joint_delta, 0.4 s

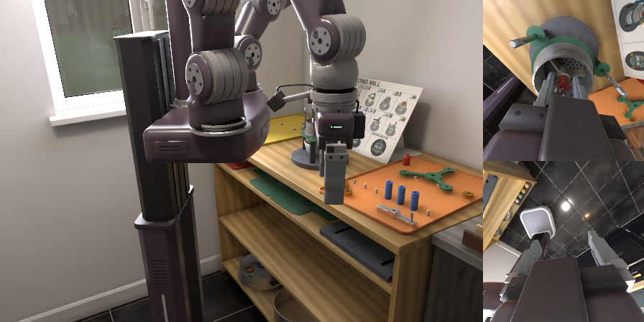R joints 43 -1 31 114 0 36 -43, 274 -389 300, 0 0 -100, 0 -100 0, 94. L joints 48 36 26 96 0 22 35, 317 478 156, 0 0 -100, 99 -11 0, 35. Torso joints 872. Base. Camera 213 -991 572, -13 92 -36, 99 12 -5

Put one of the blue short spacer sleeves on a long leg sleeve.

L487414470539499576514500 B500500500
